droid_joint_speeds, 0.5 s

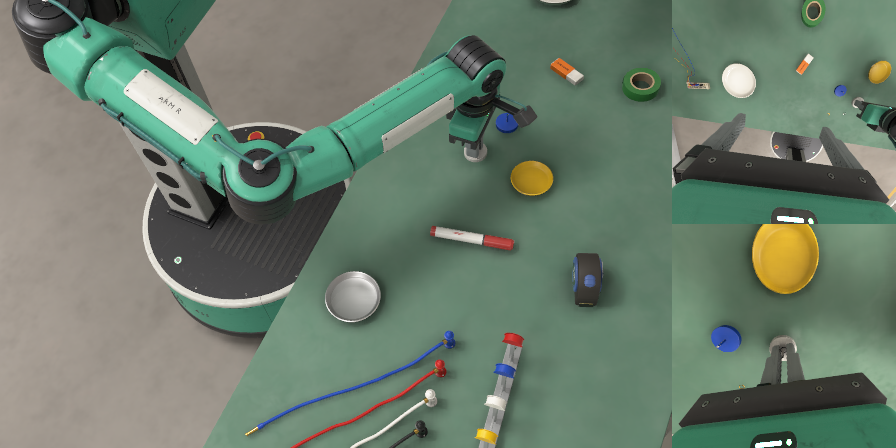R joints 75 14 -85 76 -104 87 -119, 650 -14 20, 0 1 -100, 0 -100 -1, 9. L joints 82 39 -59 88 82 -116 46, 644 259 263, 0 0 -100, 0 -100 0, 110. Torso joints 640. Camera 948 -780 1149, -34 40 -85, 88 44 -15

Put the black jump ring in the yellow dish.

[0.05, 0.00, 0.02, 0.03, 0.04, 0.05, 0.02, 0.94, 0.00, 0.00, 0.00, 0.00, 0.00, 0.00, 0.00, 0.00, 0.000]
